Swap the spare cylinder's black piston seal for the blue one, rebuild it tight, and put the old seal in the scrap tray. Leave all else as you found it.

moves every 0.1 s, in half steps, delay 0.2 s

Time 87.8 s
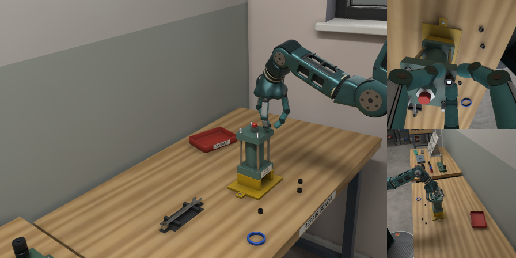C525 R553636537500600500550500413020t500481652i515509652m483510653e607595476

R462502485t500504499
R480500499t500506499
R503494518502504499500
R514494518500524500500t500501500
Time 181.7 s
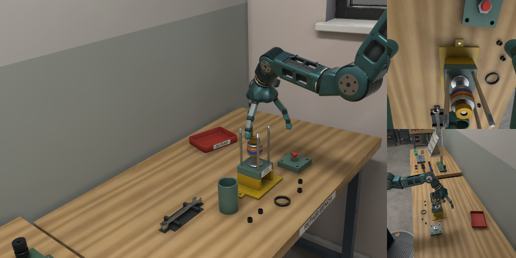C525 R549644556501600499534499406148t500416652i573542653m427542653e598589489

R545522467m498501499
R514528486
R480520504
R464510506
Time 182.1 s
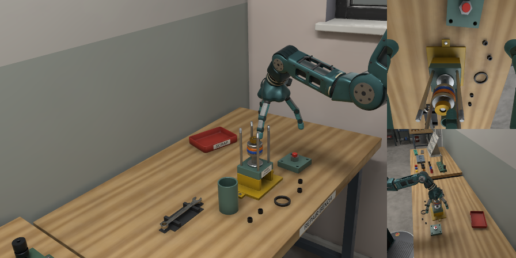C525 R557643549500600500534500406148t500416652i573542653m428542653e605593482

R456502509m498501499
R457500528
R469496547
R484488547m508496504
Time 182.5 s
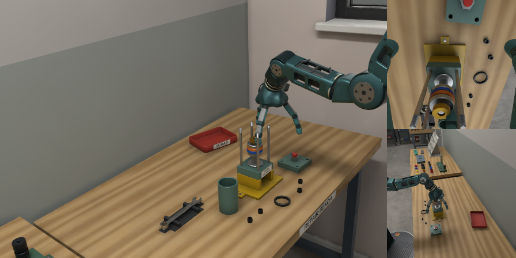C525 R553646548501600499536499407148t500416652i573542653m424544651e602592484

R498480533m511494505
R517474500m510494505
R533474470m503499501
R546498458m499501500
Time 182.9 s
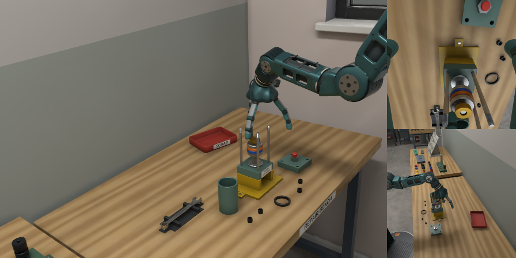C525 R549644556501600499534499406148t500416652i573542653m426543652e598589490

R544522465
R514528486
R480520504
R464510508
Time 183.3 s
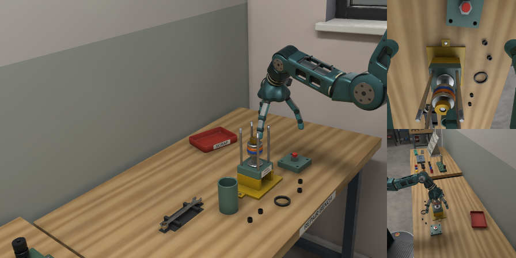C525 R558644549500600500534500406148t500416653i573542653m427542653e605594482

R457502511
R459498527
R472496543m506497502
R485490544m509495504
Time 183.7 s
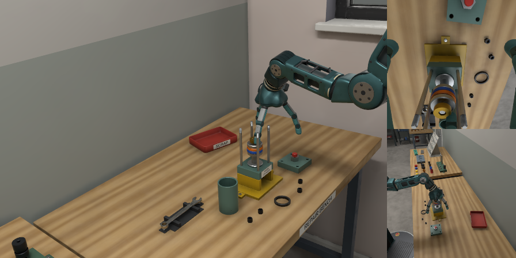C525 R552646549500600499536499407148t500416652i573542653m421546650e600591485

R498480533m511493505
R519474499m510494504
R533476470m502499501
R544498459m498501499
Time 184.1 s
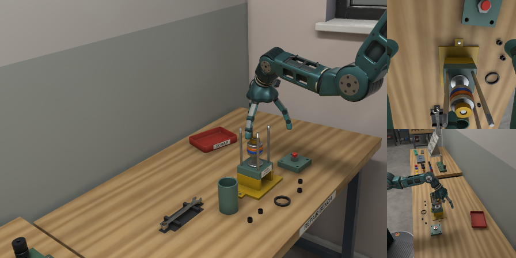C525 R549644557501600500534499406148t500416652i573542653m428541653e599589489

R543520466
R514526486
R483520505
R464512508
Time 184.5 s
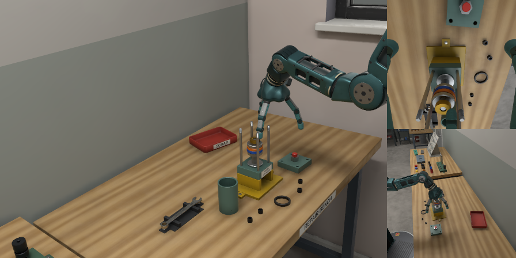C525 R558644549500600500534500406148t500416653i573542653m428542653e605594482

R456504509
R459500527
R472498543m505497503
R487490544m508495505
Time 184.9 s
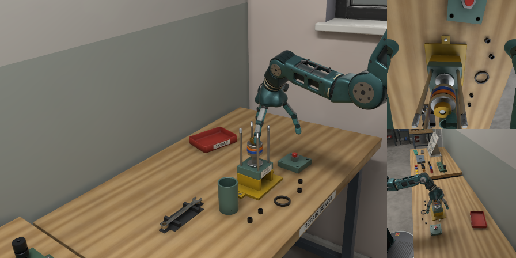C525 R553646549500600499536499407148t500416652i573542653m422545650e602592484

R499480530m511494506
R517474500m510494505
R531476470m503499501
R544498459m498501499
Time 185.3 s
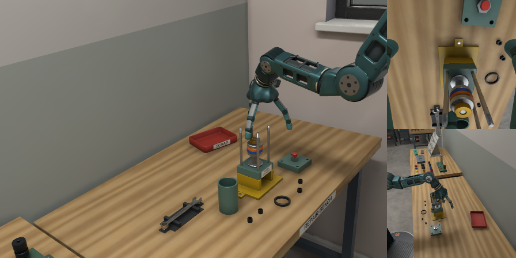C525 R549644556500600499534499406148t500416652i573542653m428542653e598589489

R544520465
R517528483
R485520500
R474510504
